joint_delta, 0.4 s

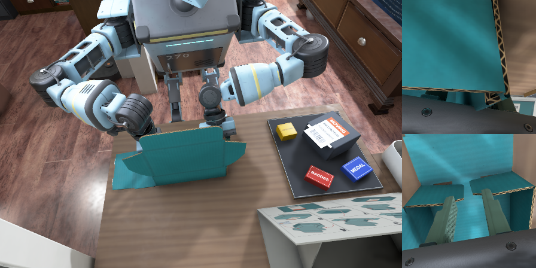R joints 129 35 -87 96 95 -96 -33, 543 -164 74, -4 0 -100, -100 -7 4, 33. L joints 132 19 -105 110 -123 85 -87, 554 58 23, 56 10 -82, 1 99 13, 36. Torso joints 254. Base. Camera 965 -25 708, -60 2 -80, 13 99 -7

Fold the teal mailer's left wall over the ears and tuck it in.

R493501496499496504498501 L542529553499609490467500 B500500500
